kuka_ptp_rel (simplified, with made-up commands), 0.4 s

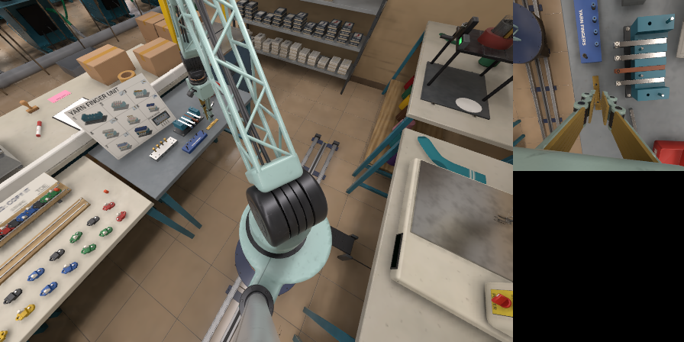R joints 33 53 101 0 26 -110, 703 -430 889, 1 0 -100, 97 -22 1, 16. Torso joints 240. Base. Camera 14 152 1653, 26 -44 -86, -86 -51 0

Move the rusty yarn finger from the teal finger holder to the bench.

PTP_REL {A1 -1.71, A2 -1.50, A3 -1.20, A4 0.39, A5 2.92, A6 31.53}
